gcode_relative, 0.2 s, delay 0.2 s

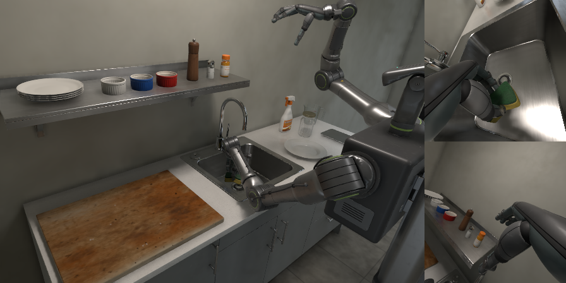R 625 -98 909, 45 40 -80, 71 38 59, 114, tips 18 -13 147, 25 124 148, 5 125 149, -15 125 145, -33 123 122. L 722 0 151, -5 8 -100, -50 86 9, 39, tips 19 -22 149, 24 -80 150, 5 -78 149, -15 -76 145, -32 -73 130. Camera -180 997 1016, 67 -60 -45, -64 -77 7

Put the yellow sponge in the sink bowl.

T2 G91 G1 X0.4 Y0.1 Z-30.2 A0.0 B0.0 C0.0 S33.1
T2 M100 (thumb) -0.1 3.1 0.0
T2 M100 (index) 1.0 -6.0 0.3
T2 M100 (middle) -0.4 -5.2 0.9
T2 M100 (ring) 0.2 -6.2 0.8
T2 M100 (little) -0.9 -6.6 0.0
